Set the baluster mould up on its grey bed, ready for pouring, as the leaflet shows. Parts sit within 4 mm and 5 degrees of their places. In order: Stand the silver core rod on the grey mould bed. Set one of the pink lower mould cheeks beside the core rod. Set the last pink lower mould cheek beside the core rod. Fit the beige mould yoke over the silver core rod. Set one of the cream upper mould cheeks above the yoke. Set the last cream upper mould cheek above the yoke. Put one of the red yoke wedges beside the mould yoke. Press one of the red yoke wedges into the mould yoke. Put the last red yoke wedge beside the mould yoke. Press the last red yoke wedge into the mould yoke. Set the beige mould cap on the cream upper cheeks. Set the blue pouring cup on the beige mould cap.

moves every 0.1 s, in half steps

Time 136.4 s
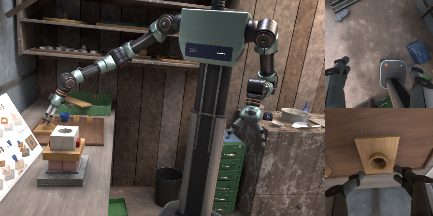C515 R359624596459591495512500401066t500458646i512540647m488542647e446536633 L600601522488595473408500539126t500575645i512426647m488426647e645552607

R503498500
hold
R500510500
R500530500
R501544499
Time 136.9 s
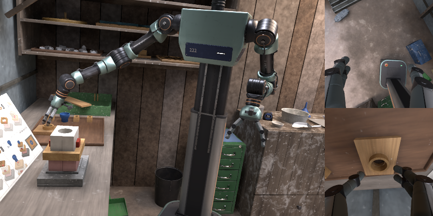C515 R359627596459591495512500401066t500458646i512540647m488542647e446538630 L599600522488595472408500539126t500575645i512426647m488426647e645552607

R501542499
R503526500
R504512502
Ri500501500
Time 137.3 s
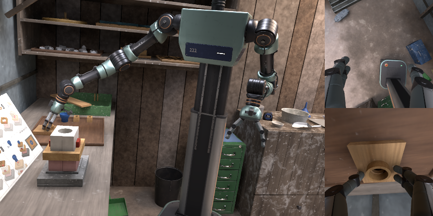C515 R359633596459591495512500401066t500458646i512540646m488542647e447540624 L600601522488595473408500539126t500575645i512426647m488426647e645552607

hold
hold
Rt500505499i500495500m500495499
Rm500495500
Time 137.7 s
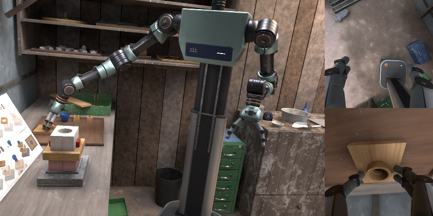C515 R359633596459591494512499401065t500459646i512540646m488541647e447540623 L600601522488595473408500539126t500575645i512426647m488426647e645552607

Rm500495500
Rt500505500i500495500m500495500
Rt500500501m500495500
R503500503i500500501m500495500
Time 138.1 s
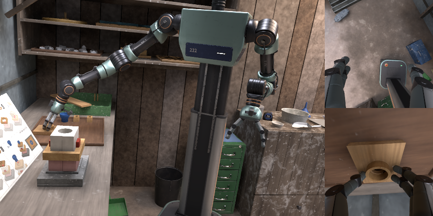C515 R359633596459591494512499401057t500463646i512539646m488535647e447540623 L600601522488595473408500539126t500575645i512426647m488426647e645552607

Rt500499500m500495500
Rm500495500
Rt500501499m500499500
Rt500510498i500493499m500494498
Rt500519496i500486498m500487497
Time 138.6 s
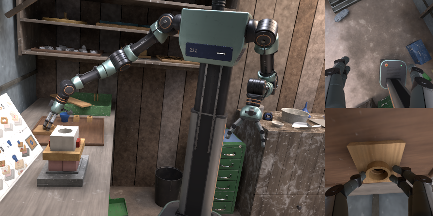C515 R359633596459591494512499401053t500464645i512537646m488531646e447540623 L600601522488595473408500539126t500575645i512426647m488426647e645552607

Rt500525493i500480496m500481495
Rt500523494i500485497m500480495
Rt500525493i500487498m500477494
hold
R503500500
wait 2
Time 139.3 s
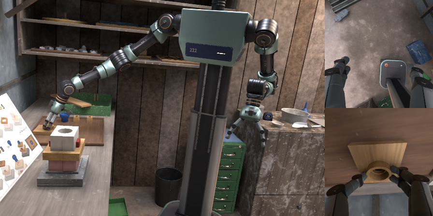C515 R359633596459591495512499401048t500467645i512532646m488531646e447540623 L600601522488595473408500539126t500575645i512426647m488426647e645552607

R503468500
R503434497501494499500
R509404486501480501500i500485497
R521396470500468500500t500523493i500481496m500480495
